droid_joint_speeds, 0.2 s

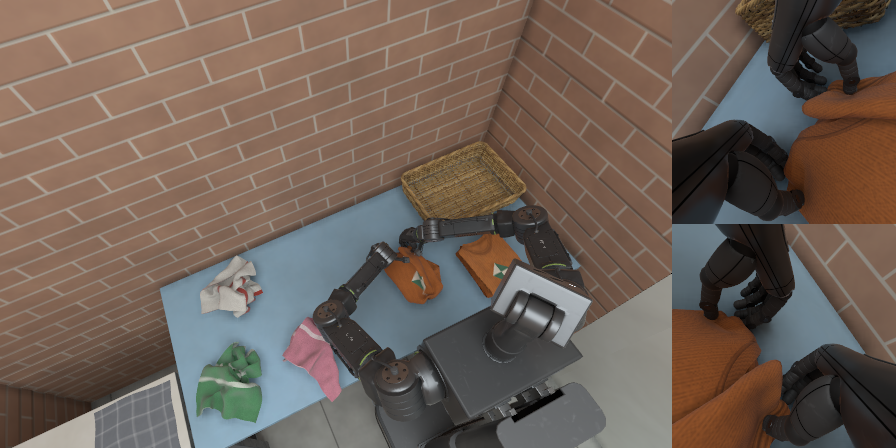R joints 65 36 -98 87 48 -44 46, 538 -121 15, -13 -5 -99, 90 41 -14, 19, tips 13 23 105, 18 54 106, 4 55 106, -10 55 102, -23 56 92. L joints 55 16 -84 78 37 -58 48, 534 -14 15, -13 5 -99, -91 40 14, 19, tips 13 -24 105, 17 -56 105, 3 -55 105, -11 -53 103, -23 -57 92. Torso joints 779. Base. Camera -13 329 1328, 50 -16 -85, -41 -91 -7

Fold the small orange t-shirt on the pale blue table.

[-0.01, 0.03, 0.00, 0.04, -0.02, 0.00, 0.02, 0.89, 0.000, 0.012, 0.000, 0.000, -0.020, 0.001, 0.000, -0.020, 0.001, 0.000, -0.015, 0.000, 0.000, -0.015, 0.000, -0.01, 0.02, 0.00, 0.04, -0.02, -0.01, 0.02, 0.88, 0.001, -0.018, 0.000, 0.000, 0.016, 0.000, 0.000, 0.015, 0.000, 0.000, 0.018, 0.000, 0.000, 0.015, 0.000, 0.000, 0.000, 0.000, 0.00]
